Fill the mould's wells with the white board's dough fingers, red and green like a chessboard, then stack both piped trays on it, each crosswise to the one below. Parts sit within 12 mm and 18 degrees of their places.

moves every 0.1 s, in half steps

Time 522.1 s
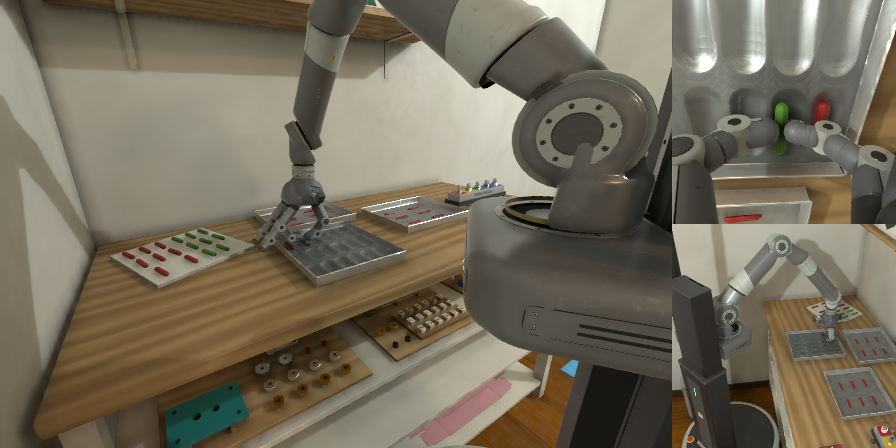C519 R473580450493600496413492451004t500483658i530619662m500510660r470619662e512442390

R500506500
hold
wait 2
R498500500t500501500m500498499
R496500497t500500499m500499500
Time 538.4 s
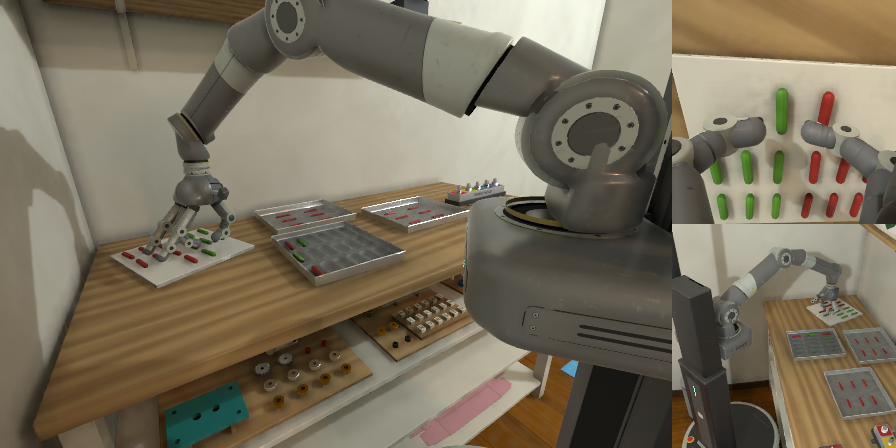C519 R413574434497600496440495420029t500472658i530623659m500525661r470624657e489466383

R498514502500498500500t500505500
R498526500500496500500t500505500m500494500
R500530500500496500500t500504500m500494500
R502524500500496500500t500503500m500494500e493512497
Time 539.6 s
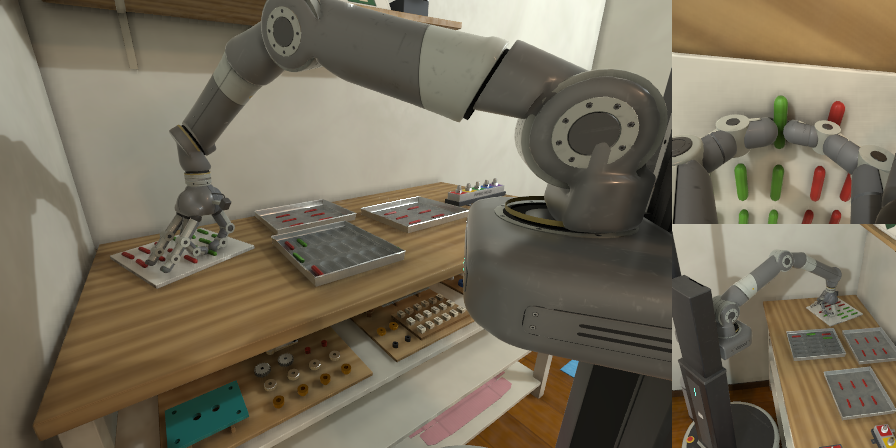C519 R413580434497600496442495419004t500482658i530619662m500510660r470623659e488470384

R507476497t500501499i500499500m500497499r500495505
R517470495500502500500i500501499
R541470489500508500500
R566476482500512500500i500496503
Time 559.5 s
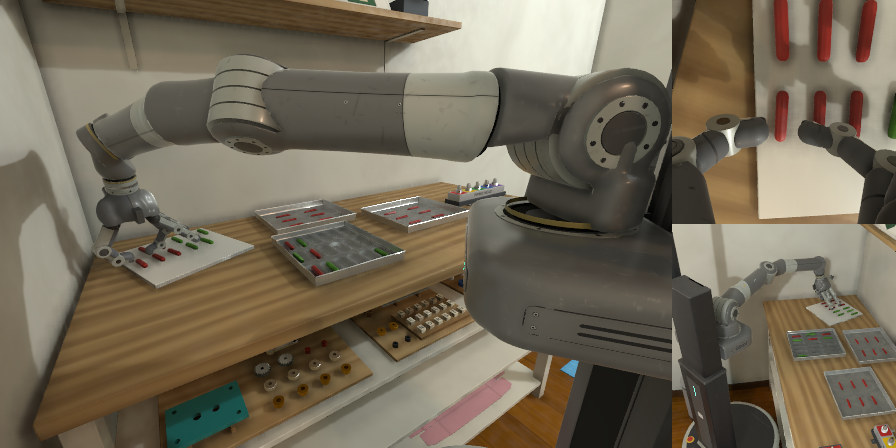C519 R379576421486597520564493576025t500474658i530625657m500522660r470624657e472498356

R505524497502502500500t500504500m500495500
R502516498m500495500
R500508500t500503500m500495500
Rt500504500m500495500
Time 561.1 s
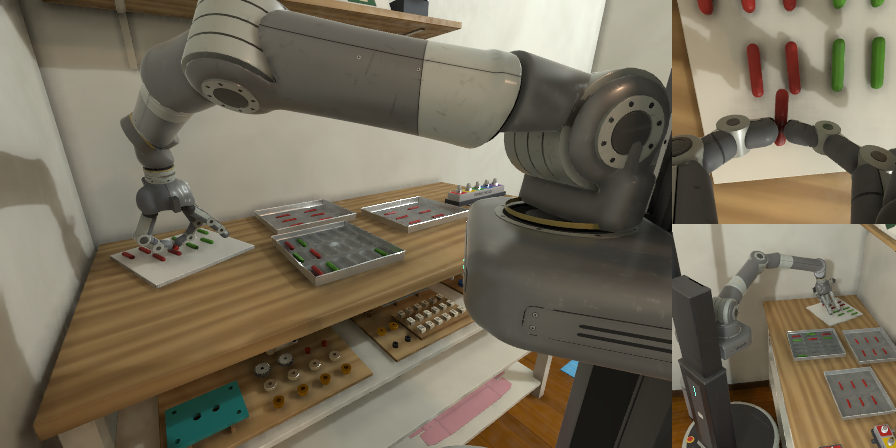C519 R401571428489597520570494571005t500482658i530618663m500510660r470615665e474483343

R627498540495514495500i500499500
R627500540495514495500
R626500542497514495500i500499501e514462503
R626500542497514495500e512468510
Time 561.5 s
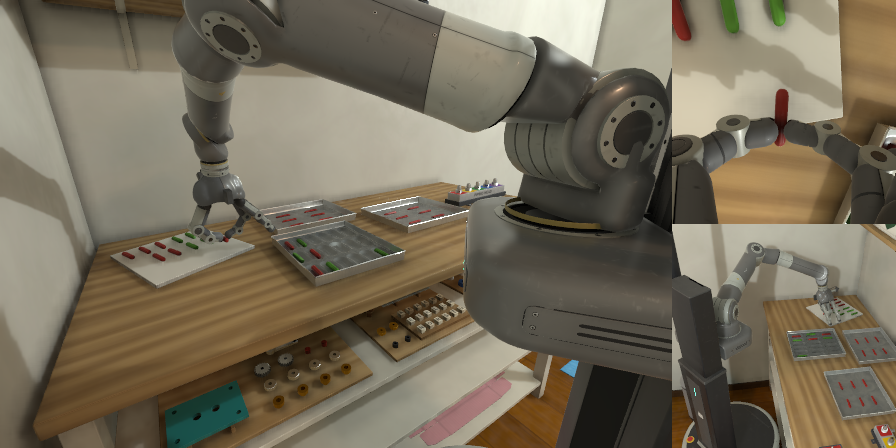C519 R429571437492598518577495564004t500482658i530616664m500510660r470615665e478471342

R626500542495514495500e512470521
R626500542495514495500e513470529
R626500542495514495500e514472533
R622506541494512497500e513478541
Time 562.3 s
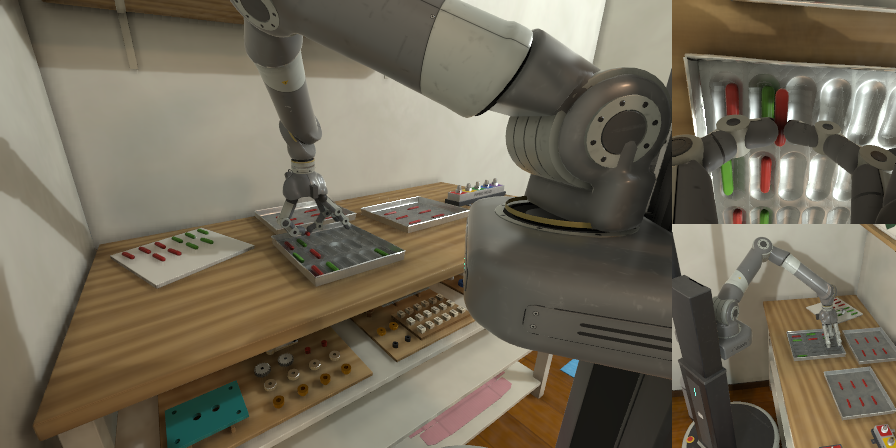C519 R477576452498599512587496549004t500482658i530615665m500510660r470615665e483462356

R515524505
R504516503
R500510500
R498504500
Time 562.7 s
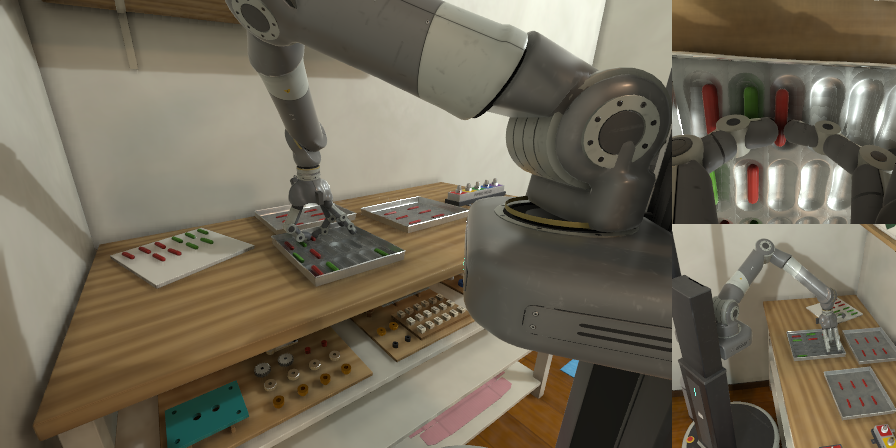C519 R479580453499599512587495549004t500482658i530615665m500510660r470615665e482464358

hold
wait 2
Rt500501500m500499500
R498500502t500500501m500499500
Rt500498500m500502500
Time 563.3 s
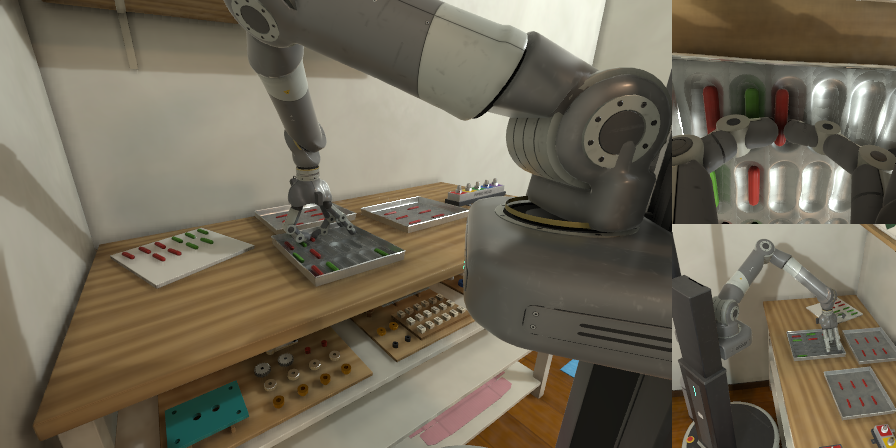C519 R479580453499599512587495549005t500482659i530615665m500510661r470615665e482464358

R500498500t500497500m500503500
Rt500495500m500505500
R500494500t500489500i500505496m500514500r500505497
R500486500t500492500i500507494r500507495
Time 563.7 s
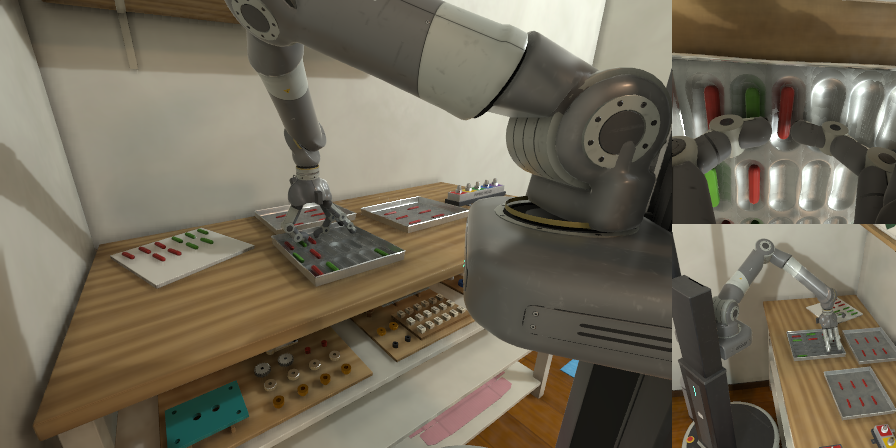C519 R479579453499599512587495549021t500475658i530617663m500519660r470618663e482464358

R498476500t500496500i500507494r500507494
R485470495500498500500i500505495r500504496
R465470491500496500500i500504497r500503497
R436478482500490498500
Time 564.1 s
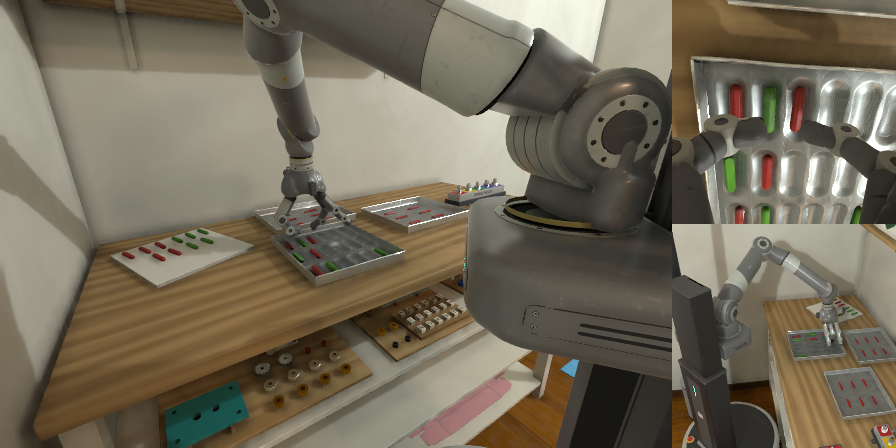C519 R474573452498599512586495551029t500473658i530625657m500525660r470620661e483461355

R409488475500486498500
R390494469500484500500
R382498468502484500500r500505496e482532474
R378500467502484500500e482538478
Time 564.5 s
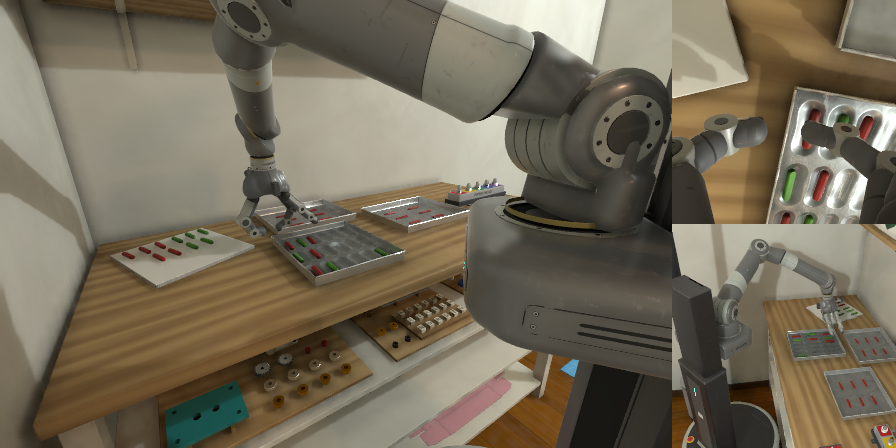C519 R449572445498599513579494561029t500473658i530625657m500525660r470623658e480466350

R378502467502482502500r500503497e484536489
R380500469502482502500
R382500469502484502500
R380500467500484502500
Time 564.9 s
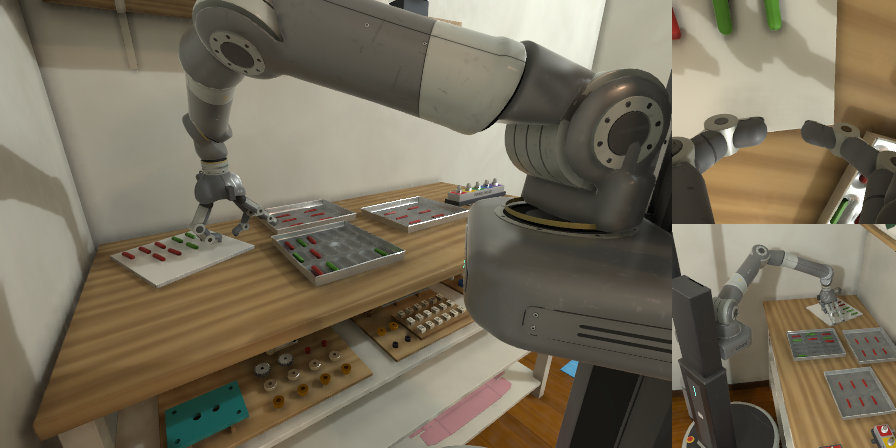C519 R422572438496599513571493570029t500473658i530625657m500525660r470625657e477474348

R380500467500482502500
R384500470502482502500
R391500471502484502500
R401500473501486504500
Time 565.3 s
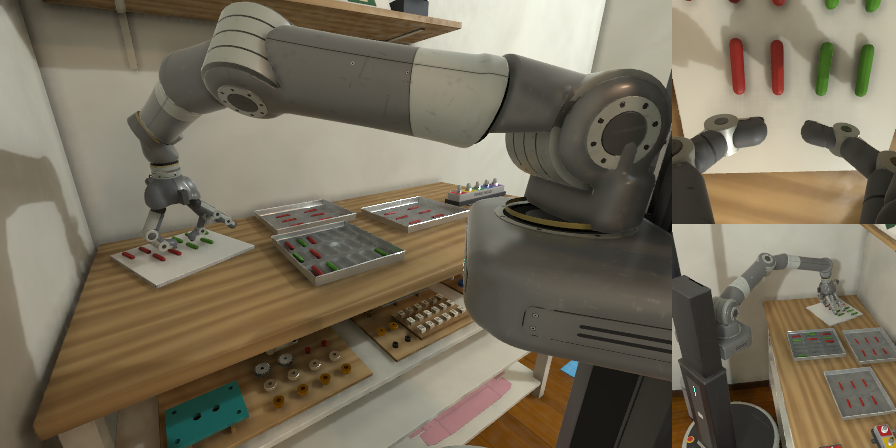C519 R398572430495599513561493579029t500473658i530625657m500525660r470625656e474486355

R416500480501488504500
R443506487500492502500
R471512494500496502500
R490510500
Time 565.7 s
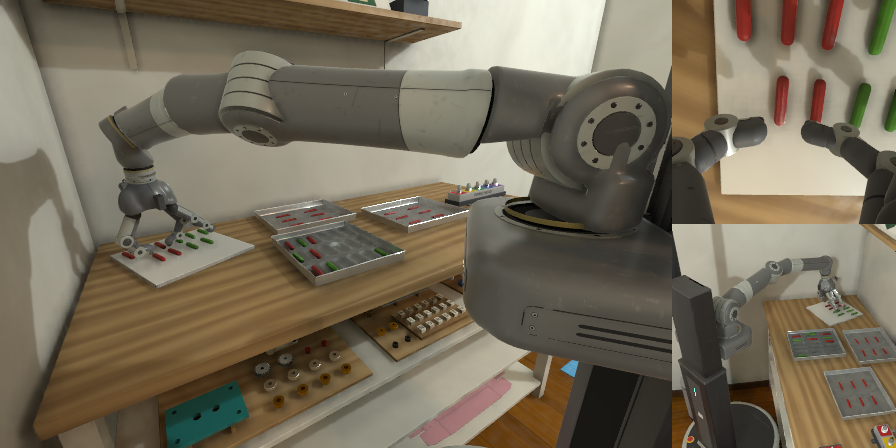C519 R387574428494599513557493582029t500473658i530625657m500525660r470625656e474495364

hold
hold
hold
hold
R500498502
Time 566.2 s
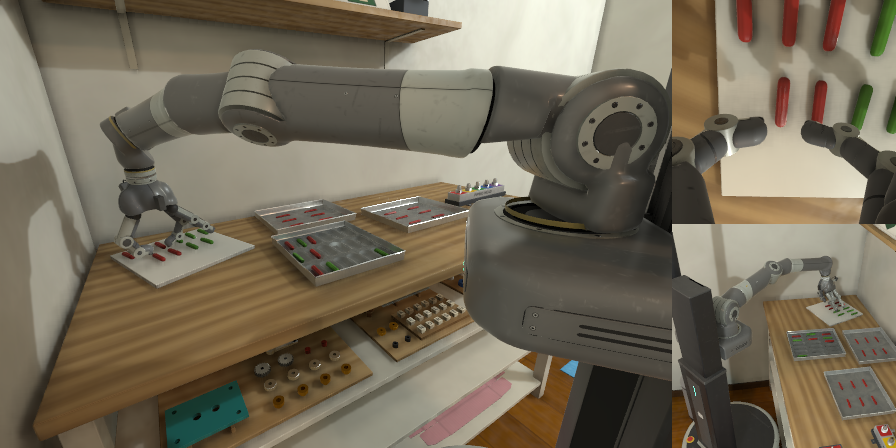C519 R387574428493599513557493582029t500473658i530625657m500525660r470625656e474495364

hold
hold
hold
R500514500500502500500t500505500m500494500
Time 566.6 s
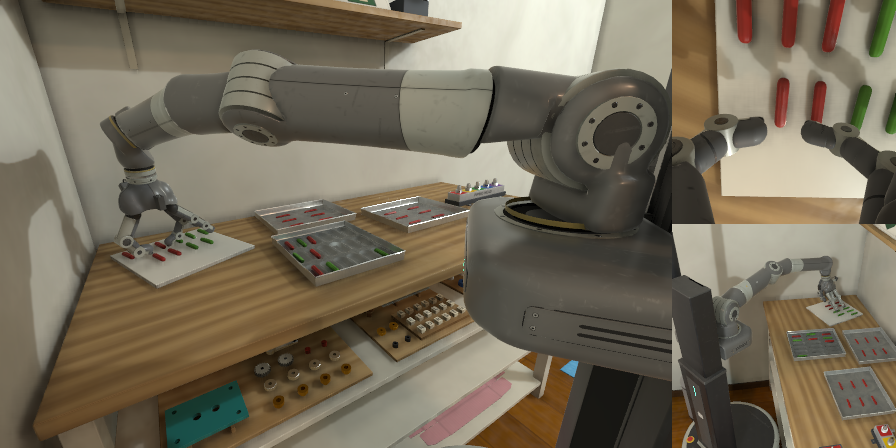C519 R387574428493599513557493582029t500473658i530625657m500525660r470625656e474495365

R498528500500506502500
R498532502500506502500m500494500
R500524500500504500500t500503499m500494499
R500514500t500503500m500494500
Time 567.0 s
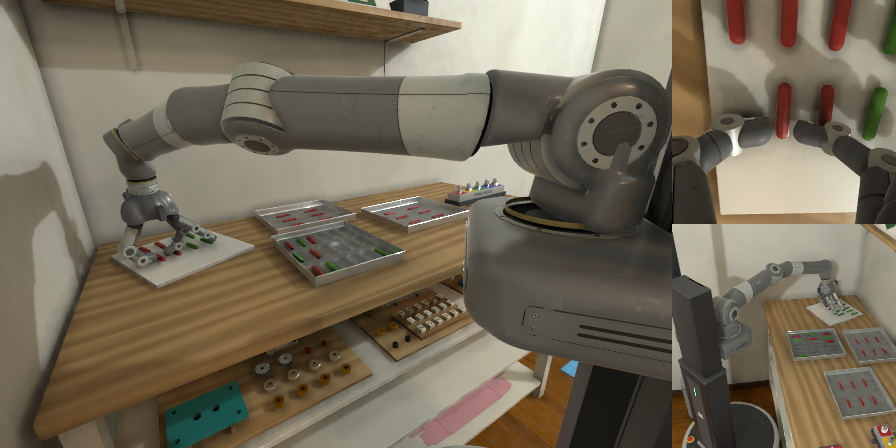C519 R387580428493599513560494579016t500478658i530625657m500517660r470625656e474499365

R500508500t500503500m500495500
Rt500504500m500495500
Rt500504500m500495500
R500502500t500505500m500495500
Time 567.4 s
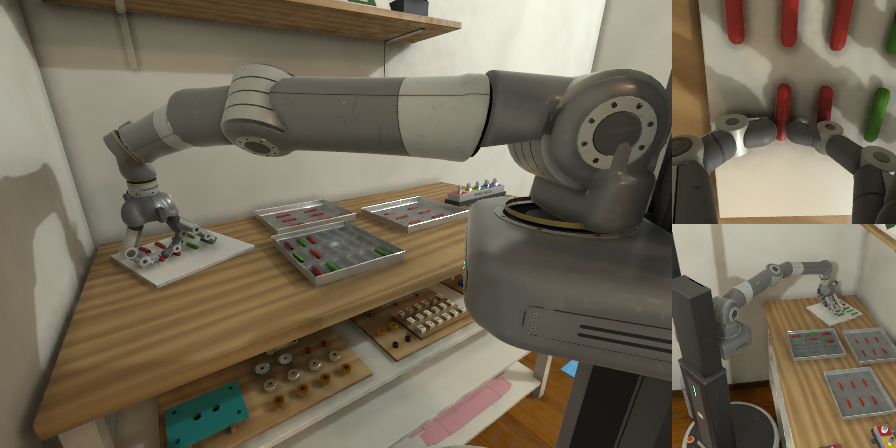C519 R387580428493599514560494579006t500482658i530625657m500512660r470625656e474499365

R500500500t500505500m500495500
R500496500t500500499m500498499r500499501
R500488500t500500498i500497502m500497497r500495504
R506476501i500496503r500493506
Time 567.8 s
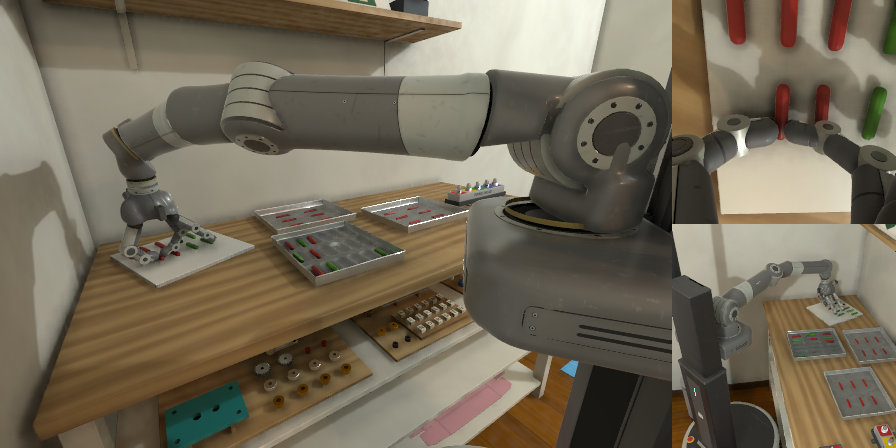C519 R387579428493599513560494579004t500482658i530622659m500510660r470622659e474498365

R516468499500502500500t500503499i500496503m500497499r500493506
R539472497498504500500i500494505r500495504e497458451
R560478497498506498500
R578484496498508498500i500495504r500497502
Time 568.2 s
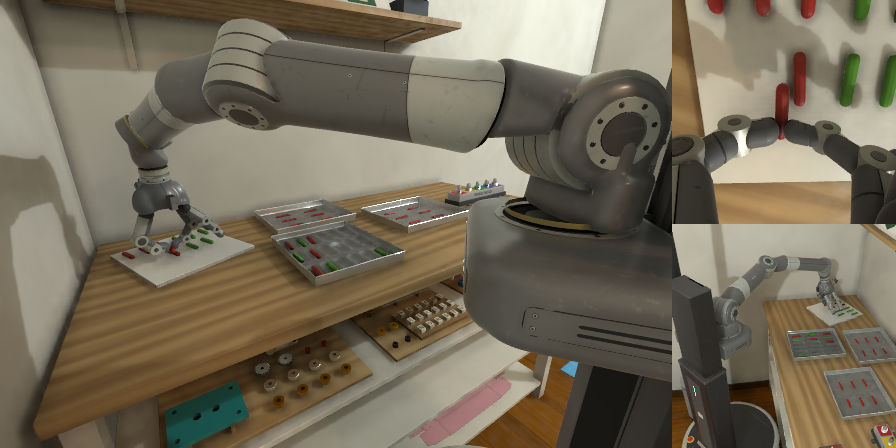C519 R396573428493599513563494577004t500483658i530617664m500510661r470616664e473489356

R593486495498508498500
R605490493499510496500
R615494493499510494500
R623498495497512493500e519448453
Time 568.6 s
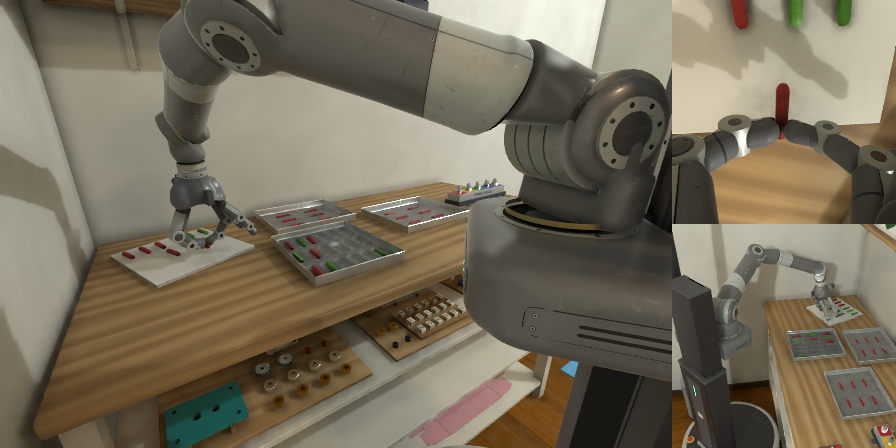C519 R420572426496599512568494573003t500483658i530615665m500510661r470615665e477474342

R629500494497512493500e520452459
R631500494497512495500e522452468
R629500494497512495500e525454476
R631500496497512493500
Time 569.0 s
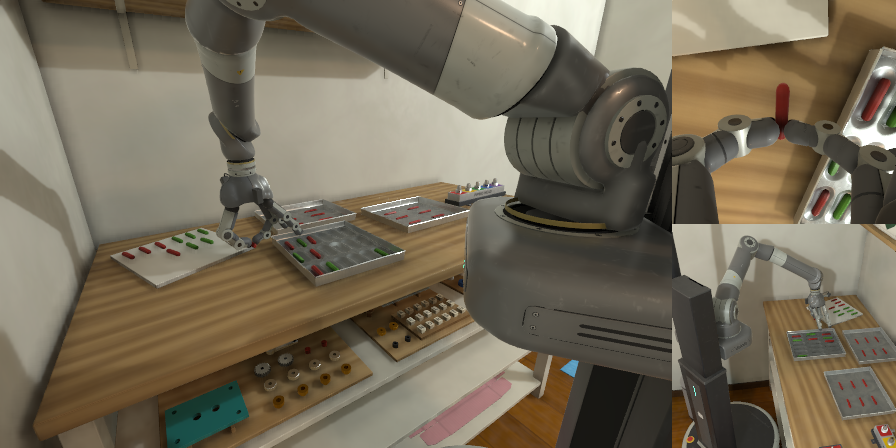C519 R449572425499599510575494566003t500484658i530615665m500510661r470615665e482463335

R629500494497512493500
R629498496497512495500
R629498496497512495500
R629500496497512495500e521468506
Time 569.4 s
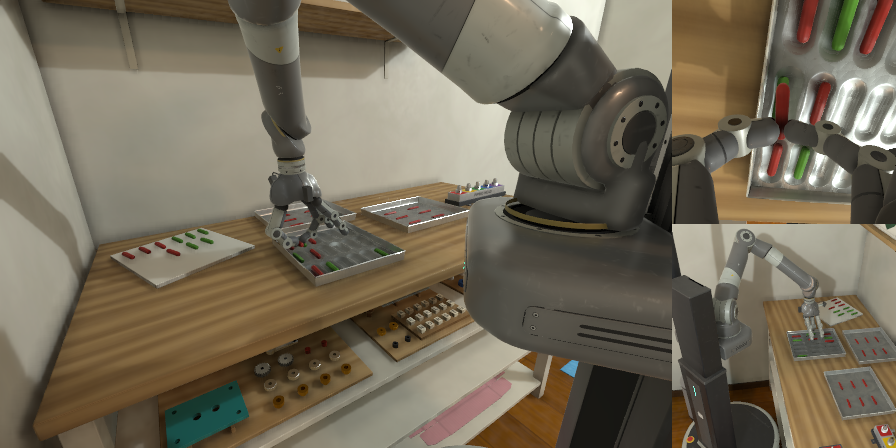C519 R478572424502600508580494560003t500484658i530615665m500510661r470615665e488453334

R629500496497512495500e518472512
R629502496497512495500
R625510495497512495500
R617520496497512495500
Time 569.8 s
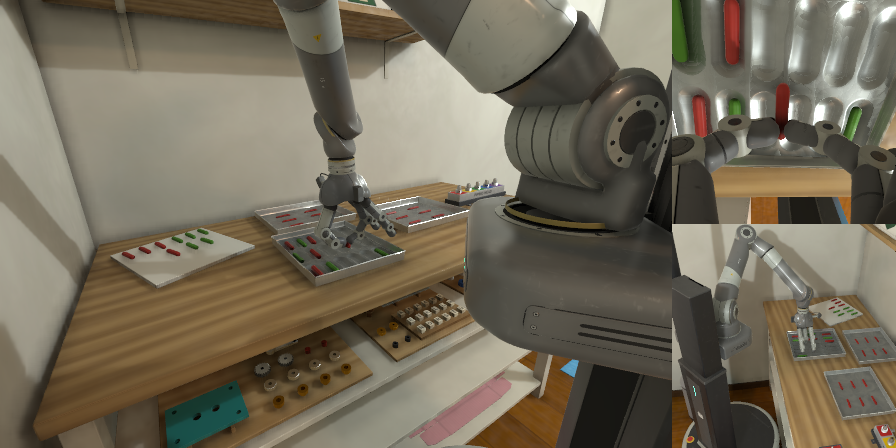C519 R506573422505600505585493552003t500484658i530615665m500510661r470615665e493446339

R592528497497510495500
R565528498
R535526498498502498500
R513522498
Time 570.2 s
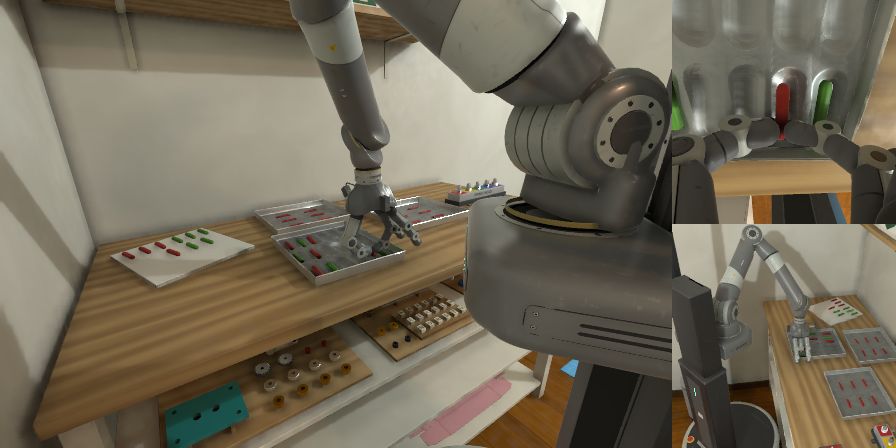C519 R518579422506600503587493549003t500484658i530615665m500510661r470615665e493445347

R504516501500502498500
R500510500
hold
hold
R498500502t500501500
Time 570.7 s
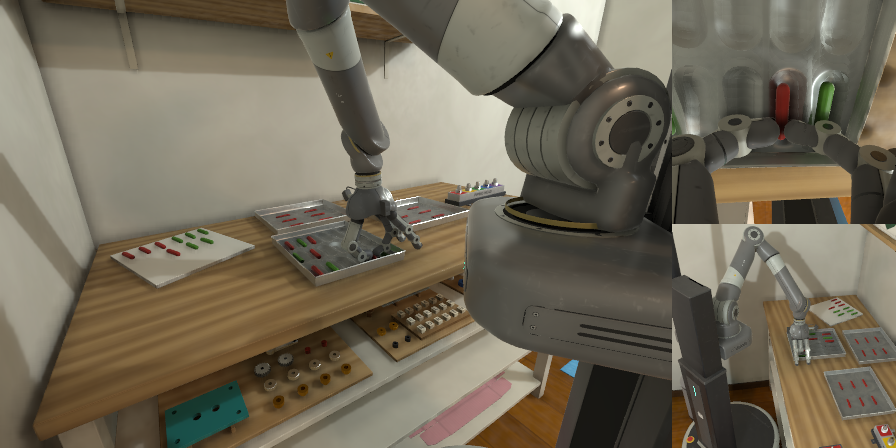C519 R518581422507600503587493549003t500484658i530615665m500510661r470615665e492447348

Rm500499500
Rt500499500m500501500
Rt500497500m500503500
R500498500t500496500m500504500
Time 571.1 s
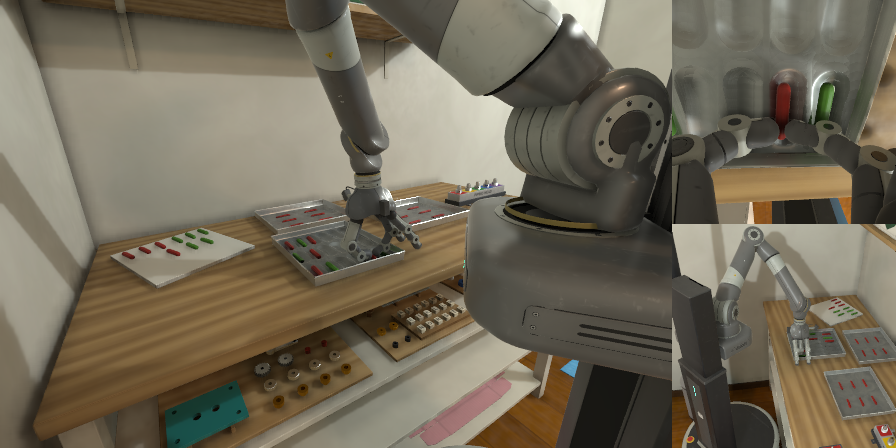C519 R518581422507600503587492549005t500483658i530615665m500511661r470615665e492447348

R500496500t500495500i500501500m500506500r500501500
R500486500t500489500i500505496m500513499r500505496
R496476501t500492500i500507494r500507495
R482470501500498500500i500507494
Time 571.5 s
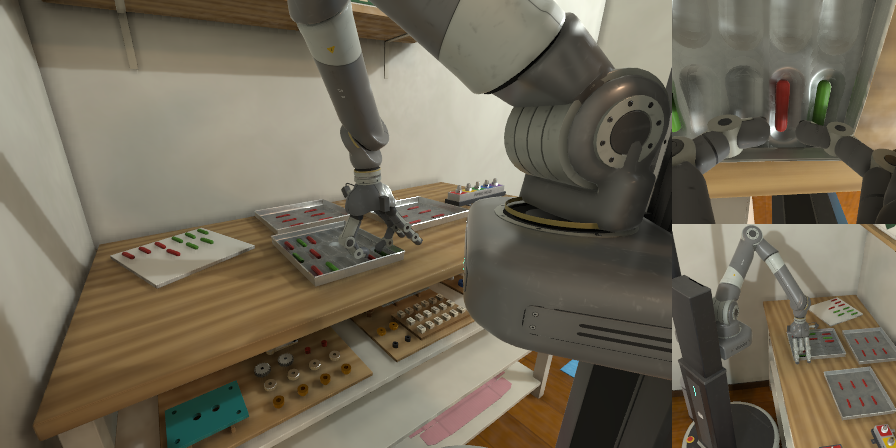C519 R518578422507600504587492549025t500474658i530619662m500522660r470617663e493445346

R463470503502496500500m500503500r500503497
R431476509502492502500i500503497r500505496
R404482512502490502500e488518469
R383490515504488503500r500508493e479530472
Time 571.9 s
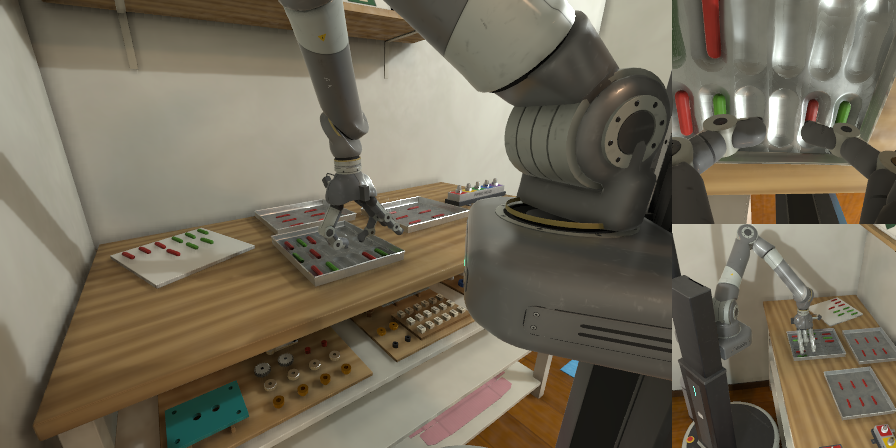C519 R504572424505600505585493553030t500472658i530623658m500525660r470620661e493446340

R373496515504486503500i500501499r500505496e475534479
R371500516504486503500
R371502516504486503500
R371502514503484505500
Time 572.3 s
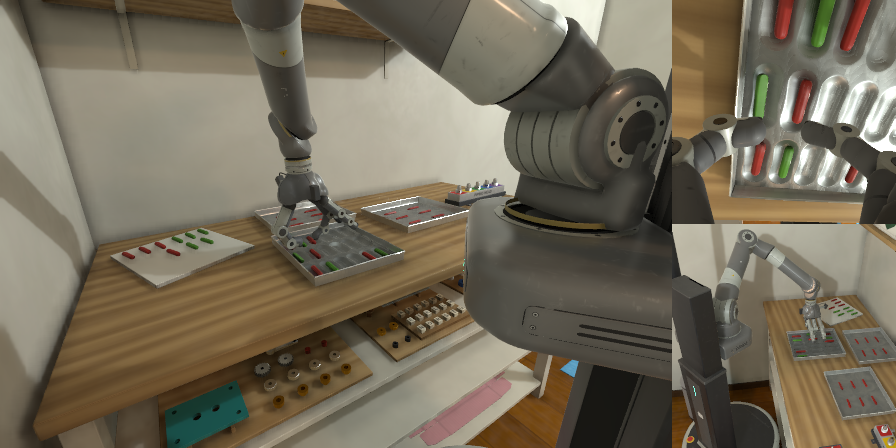C519 R475572427504600508579492561030t500472658i530624657m500525660r470624657e487454337

R371500516503484505500
R371500516503486507500
R373500517503486507500e474546519
R372500519503486505500
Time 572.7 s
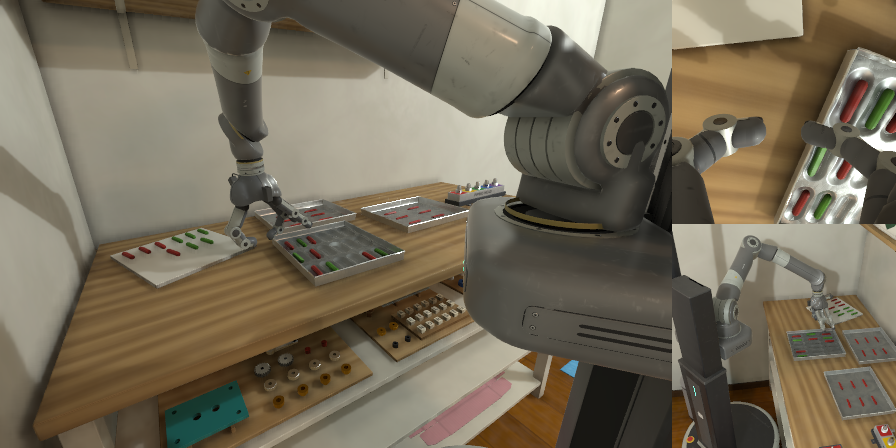C519 R447572430500599510571493570030t500472658i530624657m500525660r470625657e481464340

R370500518503486505500
R370500518503486507500
R375500517503486507500
R385500515503488507500
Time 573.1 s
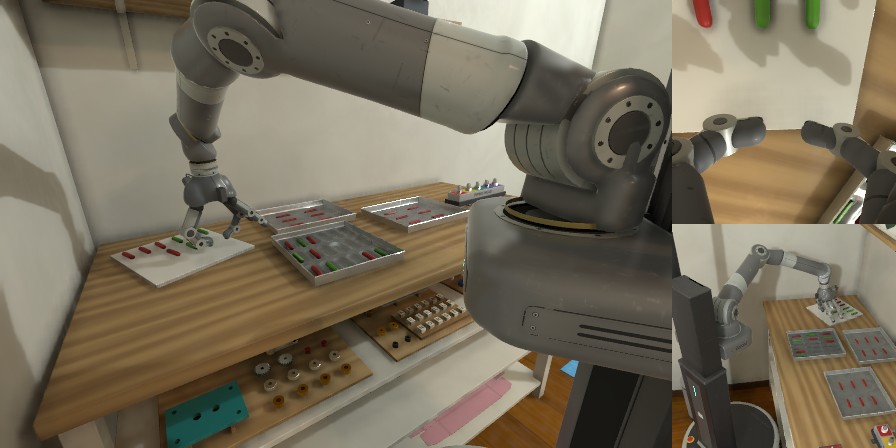C519 R418572434497599512564492577030t500472658i530624657m500525660r470625657e476476349

R397500515503488507500
R407498517503490507500
R418498515501492506500
R431502511501492504500
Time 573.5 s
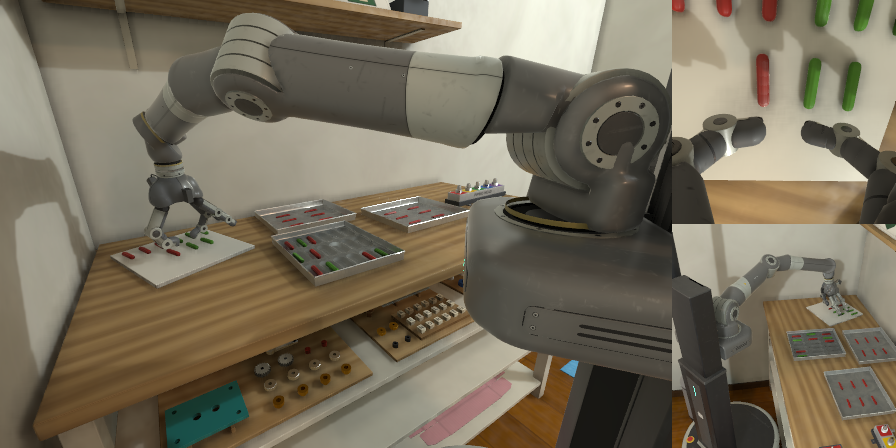C519 R400572436494599513558493581030t500472658i530624657m500525660r470625657e475488362

R455506510501494504500
R477510506
R491506504
hold
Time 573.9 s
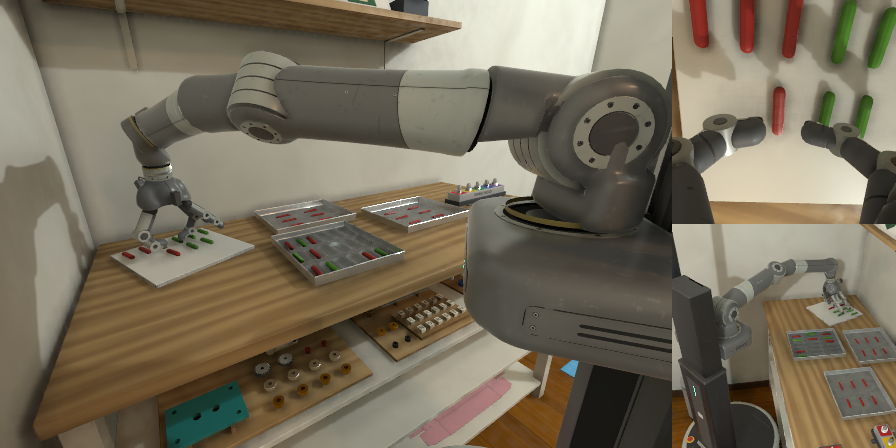C519 R391574437492599513556493583030t500472658i530624657m500525660r470625657e475495370

hold
hold
R501514496t500505499m500495500
R501528492
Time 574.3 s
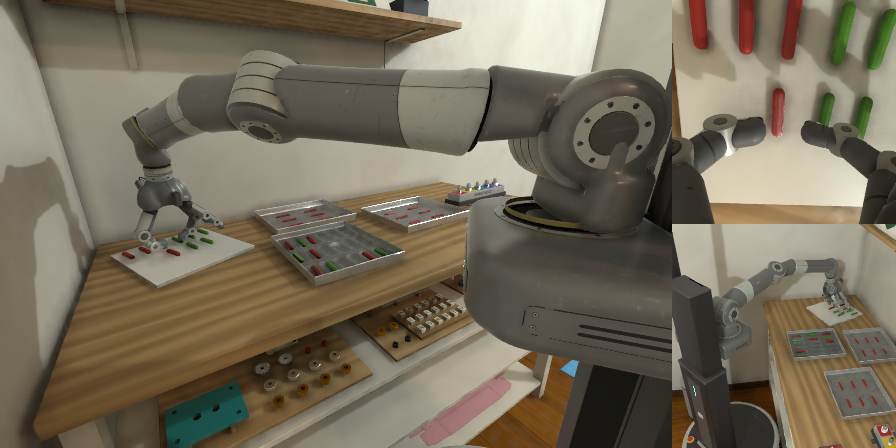C519 R391574437492599513556493583030t500472658i530624657m500525660r470625657e475495369

R501530494m500495500
R503522496500502500500t500503500m500495500
R502514500t500503500m500495500
R500508500t500503500m500495500
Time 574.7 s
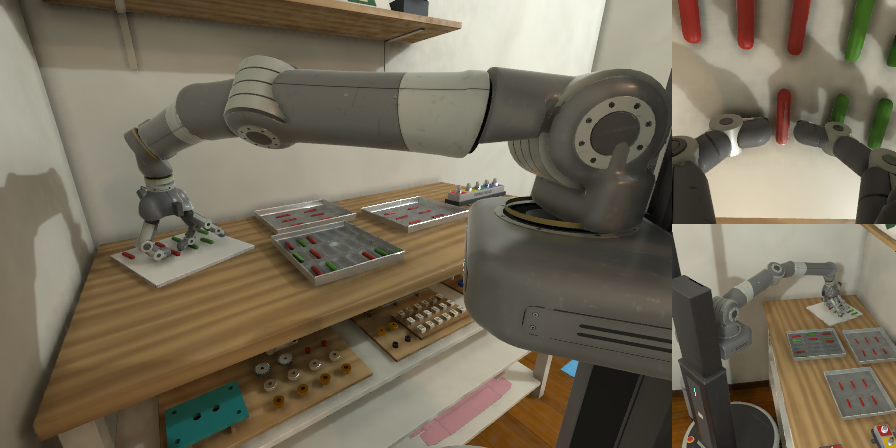C519 R391580436492599513556494582017t500477658i530624657m500518660r470625657e474497368

R500504500t500504500m500495500
Rt500504500m500495500
Rt500504500m500495500
Rt500504500m500495500
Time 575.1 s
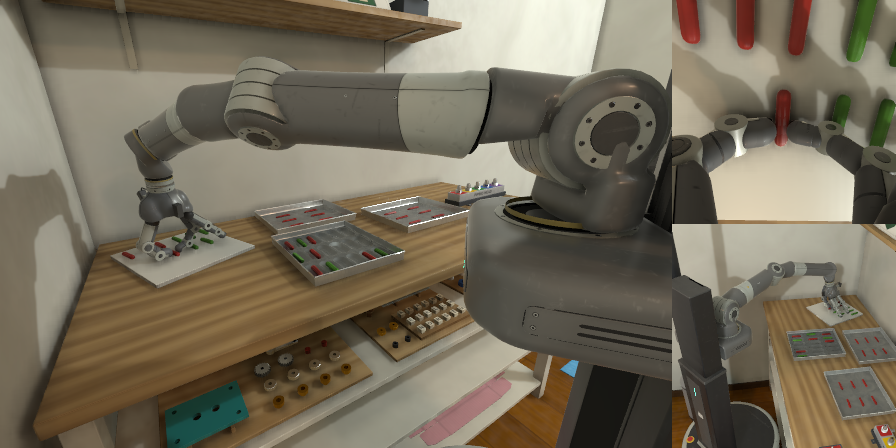C519 R391580436492599513556494582007t500481658i530624657m500512660r470625657e474497368

R500494500t500504500m500495500
R500486500t500500499i500500501m500498499r500499501
R506476499i500497503m500498498r500497503
R517470497498502500500i500495505r500496504e498476477
